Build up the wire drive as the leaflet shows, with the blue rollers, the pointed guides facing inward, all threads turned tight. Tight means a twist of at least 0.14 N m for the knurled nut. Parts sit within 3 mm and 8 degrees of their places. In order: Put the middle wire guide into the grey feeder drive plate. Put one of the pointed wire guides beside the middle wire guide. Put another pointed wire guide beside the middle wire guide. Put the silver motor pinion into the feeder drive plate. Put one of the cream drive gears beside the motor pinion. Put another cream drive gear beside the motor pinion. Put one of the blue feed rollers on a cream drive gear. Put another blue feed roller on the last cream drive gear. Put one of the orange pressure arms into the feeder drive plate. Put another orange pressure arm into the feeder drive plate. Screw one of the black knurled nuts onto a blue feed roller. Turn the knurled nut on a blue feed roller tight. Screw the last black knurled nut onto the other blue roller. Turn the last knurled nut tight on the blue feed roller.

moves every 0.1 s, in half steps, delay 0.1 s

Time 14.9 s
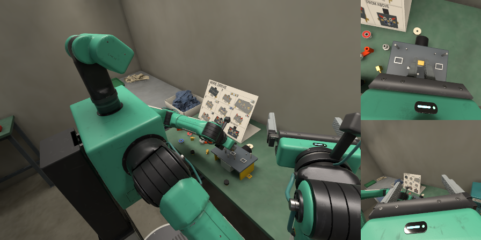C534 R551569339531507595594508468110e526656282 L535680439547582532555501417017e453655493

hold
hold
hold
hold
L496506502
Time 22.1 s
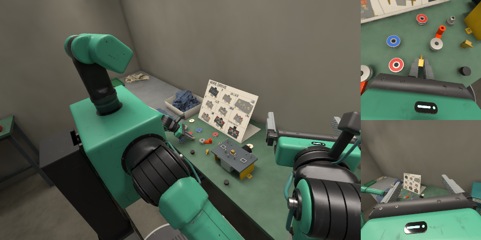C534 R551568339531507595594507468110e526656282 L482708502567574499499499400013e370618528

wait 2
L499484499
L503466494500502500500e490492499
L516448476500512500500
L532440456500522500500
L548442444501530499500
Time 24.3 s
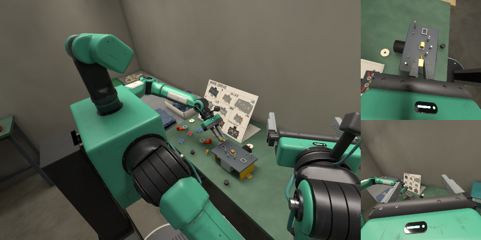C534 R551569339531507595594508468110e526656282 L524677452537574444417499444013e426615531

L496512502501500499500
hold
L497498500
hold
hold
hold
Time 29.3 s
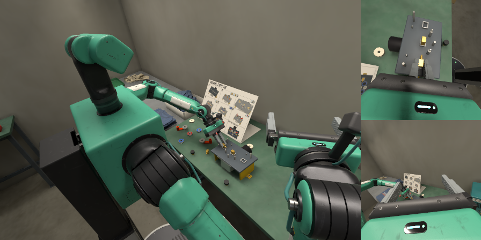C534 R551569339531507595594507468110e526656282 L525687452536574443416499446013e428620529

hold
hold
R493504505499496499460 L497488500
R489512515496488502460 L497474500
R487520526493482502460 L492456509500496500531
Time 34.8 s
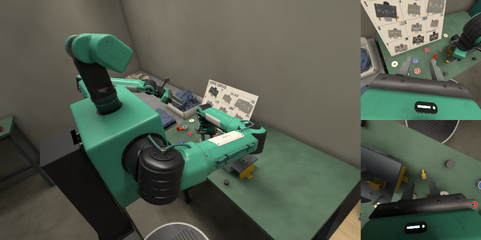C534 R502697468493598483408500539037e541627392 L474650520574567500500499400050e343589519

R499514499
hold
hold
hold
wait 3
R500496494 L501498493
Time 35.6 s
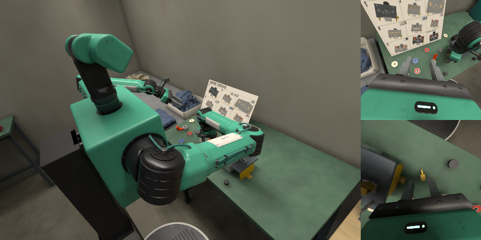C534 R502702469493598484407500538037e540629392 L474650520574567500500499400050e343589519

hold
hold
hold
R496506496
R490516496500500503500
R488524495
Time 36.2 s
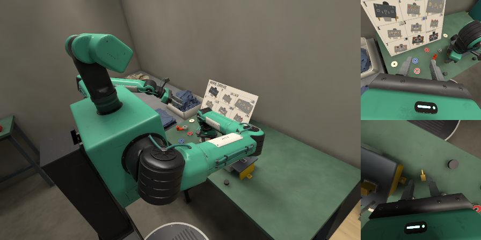C534 R502702468493598484408500538037e540629392 L474650519574567500500499400050e343589519

R491526495
R494524495
R498518496501500501500
R500508497
hold
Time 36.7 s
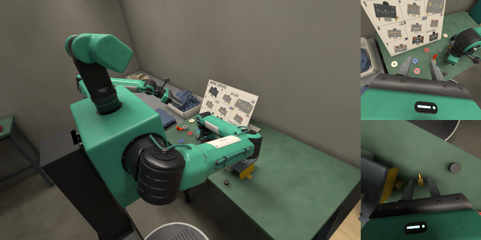C534 R500708468491598484408498538037e538632392 L474650519574567500500499400050e343589519

hold
R500498497500500500469
hold
hold
hold
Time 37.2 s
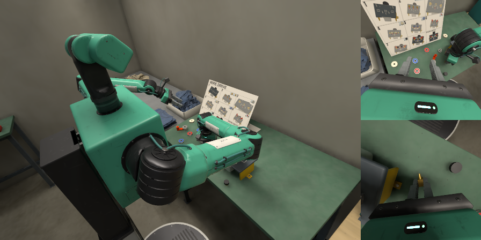C534 R500709468491598484408498538014e538632391 L474650519574567500500499400050e343589519

hold
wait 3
R498480496
R498458496
R503428494500506500500
R507406490500514500500e525466490
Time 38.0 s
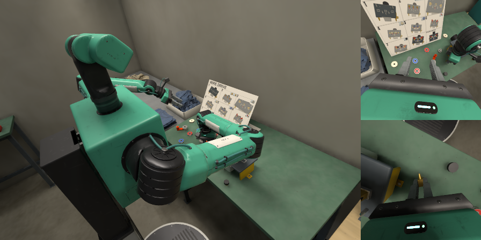C534 R500703467491598484408498538013e539631391 L474650519574567500500499400050e343589519

R515400481500524500500
R520408475500532500500
R524428470500538500500
R525444469500540500500
R525458469500540500500
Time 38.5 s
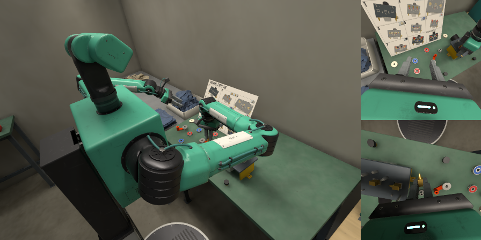C534 R505681462488598487421498561013e548622385 L474650519574567500500499400050e343589519

R524466470500538500500
R524476470500538500500
R525480469500540500500
R525484469500540500500
R525488469500540500500
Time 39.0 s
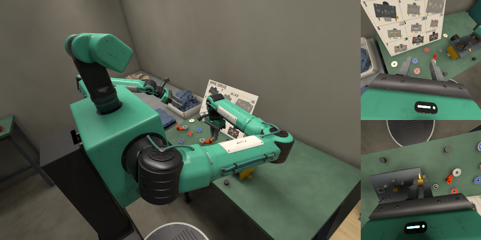C534 R512674455484598492447499585013e555620374 L474650519574567500500499400050e343589519

R527490470500540500500
R527492470500540500500
R525494469500538500500
R525496469500538500500
R524496470500538500500
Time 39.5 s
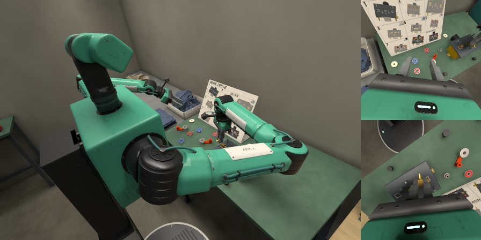C534 R519672449482598497477499597013e559621362 L474650519574567500500499400050e343589519

R527498470500540500500
R525500469500540500500e506514457
R525500469501540501500
R525498469500538500500
R527498470500538500500
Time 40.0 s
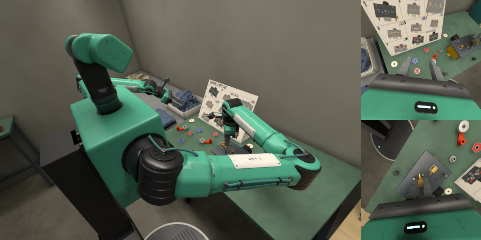C534 R527672441482598504517499599013e562623351 L474650519574567500500499400050e343589519

R525500472500540500500
R525500472500540500500 L500498497
R525498469500540500500
R527498467500540500500
R525500469500540500500
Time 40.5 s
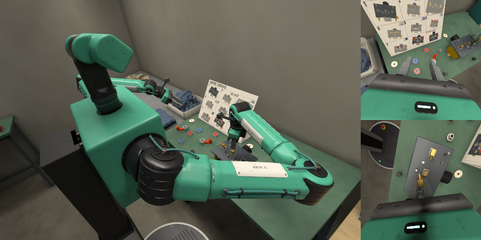C534 R534673434484598509551500586013e563624339 L475650519574567500500499400050e343589519

R524504470500538500500
R527508470501538499500
R527512470501538499500
R521522473501534501500
R517530478501528501500
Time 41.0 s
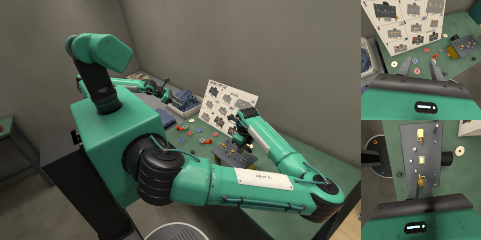C534 R541675427488598514577500564013e563625328 L475650519574567500500499400050e343589519

R511532485500516500500
R504526493
R499514499
hold
hold
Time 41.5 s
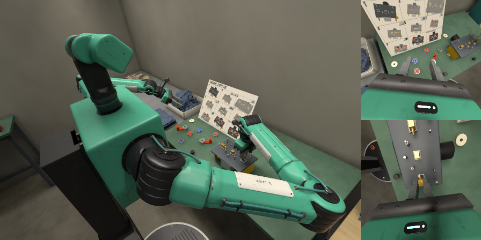C534 R543681425489598515583501556013e561628324 L475650519574567500500499400050e343589519

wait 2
R500506497
R501514499
R501516499
R500514497501502501500
R500512497
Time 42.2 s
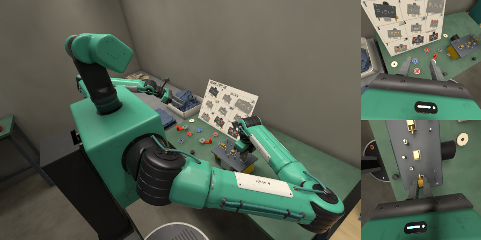C534 R543684425489598515583501556013e561629324 L475650519574567500500499400050e343589519

R500508497
R500506497
R500508497
R500508497
R500506497
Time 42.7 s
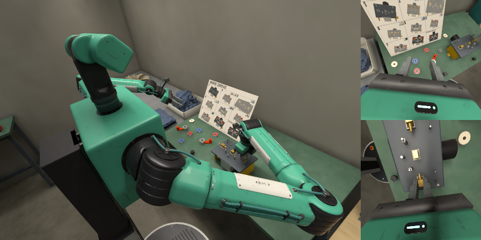C534 R543687425489598515583501555013e560631324 L475650519574567500500499400050e343589519

hold
hold
hold
R500502497501500499510
R500502497501500499506
hold
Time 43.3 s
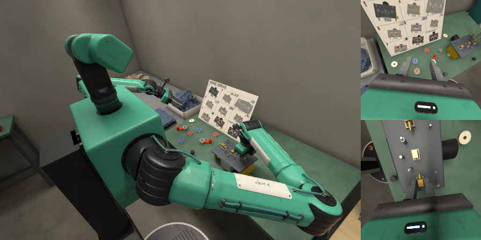C534 R543688425489598516583501555021e560631324 L475650519574567500500499400050e343589519

hold
R497488497 L504504493500500500492
R497474497 L515514484500502500500
R500450500 L531532471500506503500
R501424501 L549552458500510503500
R511422518507496507532 L561566447502512504500
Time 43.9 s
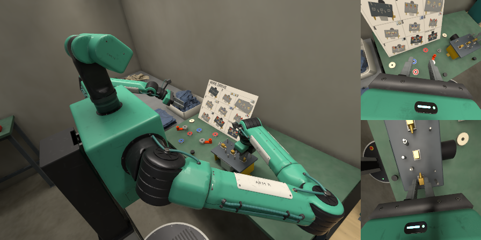C534 R543683425489598516584500555019e561629324 L478653517574567498498499400042e347591522

R527448545518492513500 L566570441502514504500e599540545
R538484566527488518500 L567570440500514506500
R541512574530488521500 L569570441500514506500
R542530576530488524500 L565572440502514504500
R543534578530488524500 L565572440500514503500
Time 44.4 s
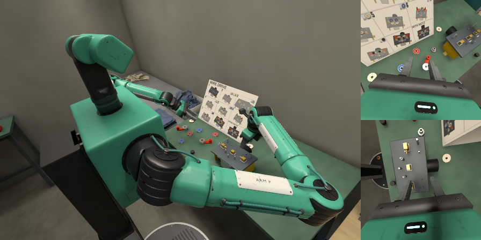C534 R549672435478594528580501560051e562628328 L493670504571570491488499401042e372601532

R541534577530488524500 L565570440500514503500
R543532578531488522500 L566570441502514504500
R542538576528488523500 L565570443502512504500e603548496
R541546571525488523500 L563568444502512504500
R530560556521490519500 L554558452502512504500
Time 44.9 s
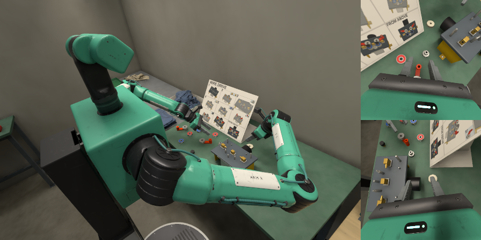C534 R561682458453574547572501570051e556638344 L513691488566573482474499403042e398616534

R517572534513496512500 L536542463501508501500
R506568514507498504500 L520522478501504501500
R500556500
R498536496 L501498496
hold
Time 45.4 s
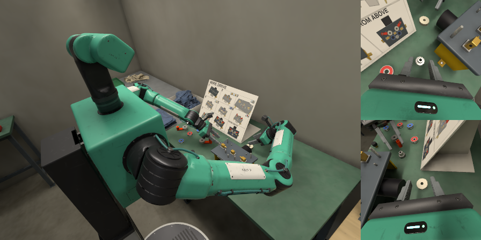C534 R566698467443563552568500573051e549644360 L522701480563574478468499405042e411622531

hold
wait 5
L499498499
hold
hold
hold
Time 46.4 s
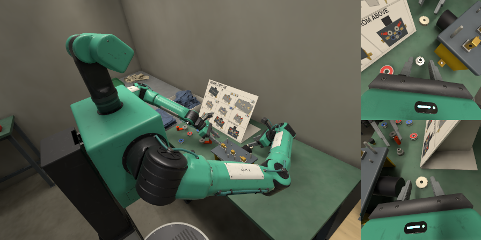C534 R566701467444564553568500573051e548644361 L522701480563575478468499405042e411622531

L504504496
L508512494
L512520492
L512524495
R499498499 L510520495
L505514497501500499500
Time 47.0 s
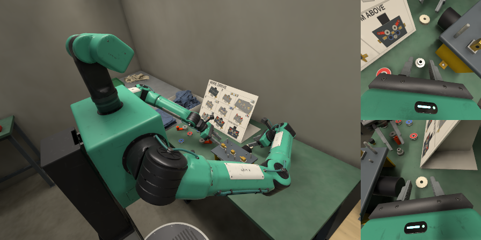C534 R566701467444564553568500573051e548644361 L524705480563575478468499405042e414625530

L500506497
hold
hold
L500498497500500500467
hold
